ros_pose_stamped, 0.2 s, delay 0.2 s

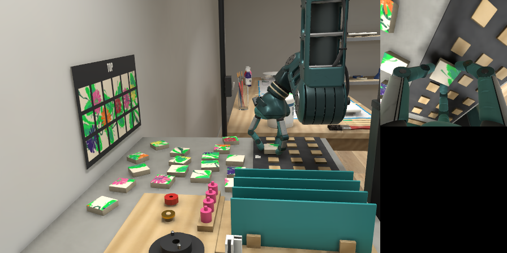R 158 -227 34, 0 -1 -100, -100 0 0, 49, tips 0 -28 150, 31 18 152, -31 18 152. Base. Camera 206 714 366, 20 -94 -27, -98 -19 -5
pose: {position: {x: 0.1584, y: -0.2274, z: 0.0342}, orientation: {x: 0.708, y: -0.706, z: 0.004, w: 0.002}}
gripper: {position: 0.0494}
thumb: {thumb_x: 0.0000, thumb_y: -0.0284, thumb_z: 0.1503}
index: {index_x: 0.0306, index_y: 0.0176, index_z: 0.1517}
middle: {middle_x: -0.0305, middle_y: 0.0176, middle_z: 0.1517}
base: {forward: 0.0000, left: 0.0000, turn_left: 0.000}

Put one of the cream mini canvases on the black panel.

pose: {position: {x: 0.1586, y: -0.2277, z: 0.0282}, orientation: {x: 0.708, y: -0.706, z: 0.004, w: 0.002}}
gripper: {position: 0.0346}
thumb: {thumb_x: 0.0000, thumb_y: -0.0226, thumb_z: 0.1483}
index: {index_x: 0.0136, index_y: 0.0106, index_z: 0.1458}
middle: {middle_x: -0.0135, middle_y: 0.0106, middle_z: 0.1457}
